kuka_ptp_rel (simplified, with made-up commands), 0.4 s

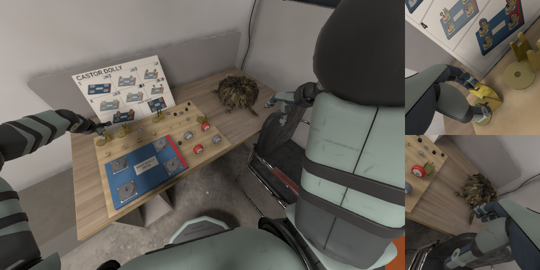R joints 157 -13 -60 124 -56 -13 -17, 421 -353 251, 0 0 -100, 100 0 0, 81, tips 13 -10 103, 18 89 104, 3 90 105, -11 90 102. L joints 115 33 29 70 33 -2 -26, 651 379 55, 0 0 -100, -94 -35 0, 40, tips 13 -13 104, 20 -67 105, 5 -66 105, -8 -34 55. Torso joints 619. Base. Camera 127 -16 595, 60 -14 -79, -22 -97 0

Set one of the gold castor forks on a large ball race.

L: PTP_REL {A1 -1.38, A2 -0.12, A3 -0.08, A4 -0.40, A5 -0.94, A6 0.64, A7 0.24}
L: GRIP(16.6)
L: SET_thumb({thumb_x 0.8, thumb_y -1.8, thumb_z 0.1})
L: SET_index({index_x 0.0, index_y 14.1, index_z 0.1})
L: SET_middle({middle_x 0.1, middle_y 13.7, middle_z 0.0})
